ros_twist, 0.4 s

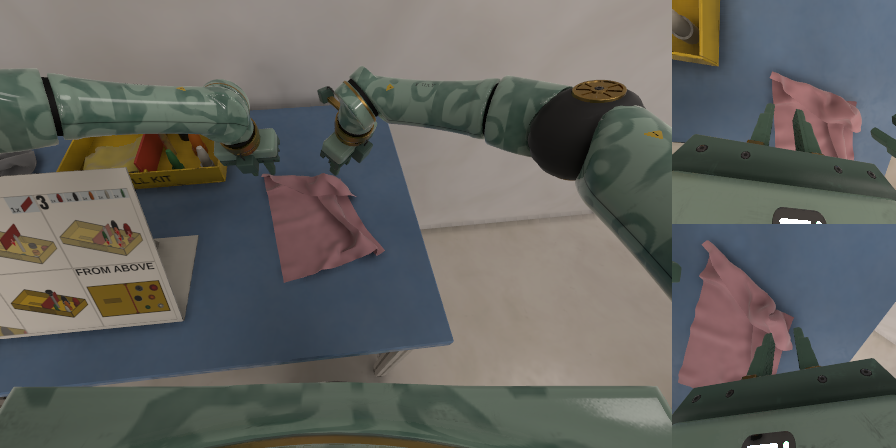R 587 -10 97, 25 16 -96, 76 -64 9, 28. L 572 159 97, 31 -7 -95, 2 -100 8, 27. Base. Head 0 57. Camera 111 1 593, 54 0 -84, 0 -100 0

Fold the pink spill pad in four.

right_twist: {linear: {x: -0.075, y: -0.032, z: 0.057}, angular: {x: -0.17, y: 0.17, z: 0.36}}
right_gripper: {position: 0.028}
left_twist: {linear: {x: -0.073, y: -0.018, z: 0.053}, angular: {x: 0.26, y: 0.17, z: -0.26}}
left_gripper: {position: 0.027}
cmd_vel: {linear: {x: 0.000, y: 0.000}, angular: {z: 0.000}}
head: {pan: 0.00, tilt: 0.00}
